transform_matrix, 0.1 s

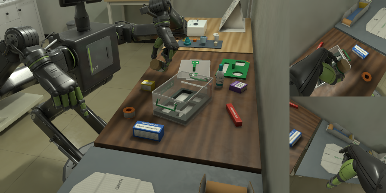R 385 -458 1006, 0 1 -100, 100 0 0, 72, tips 15 -12 123, 16 105 124, 6 44 74, -10 40 67, -21 39 60. L 431 -38 990, -28 -28 -92, -95 18 24, 23, tips 15 -20 124, 15 -72 125, 6 -45 63, -10 -43 56, -22 -42 51. Base. Camera 928 -879 1396, -49 72 -49, 84 53 -6
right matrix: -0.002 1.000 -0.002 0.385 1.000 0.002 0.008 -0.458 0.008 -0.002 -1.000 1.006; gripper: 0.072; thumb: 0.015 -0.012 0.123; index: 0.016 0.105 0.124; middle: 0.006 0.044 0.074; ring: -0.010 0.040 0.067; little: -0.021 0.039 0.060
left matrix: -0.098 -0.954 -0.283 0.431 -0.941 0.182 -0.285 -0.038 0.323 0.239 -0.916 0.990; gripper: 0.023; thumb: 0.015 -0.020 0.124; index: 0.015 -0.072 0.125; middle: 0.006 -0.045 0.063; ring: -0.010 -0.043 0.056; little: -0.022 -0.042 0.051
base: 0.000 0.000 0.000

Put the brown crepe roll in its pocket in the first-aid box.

right matrix: -0.002 1.000 -0.002 0.385 1.000 0.002 0.009 -0.458 0.009 -0.002 -1.000 1.006; index: 0.015 0.106 0.124; middle: 0.006 0.044 0.075
left matrix: -0.114 -0.948 -0.296 0.446 -0.977 0.161 -0.142 -0.040 0.183 0.273 -0.944 0.966; gripper: 0.007; thumb: 0.016 -0.030 0.123; index: 0.017 -0.064 0.124; ring: -0.011 -0.042 0.056
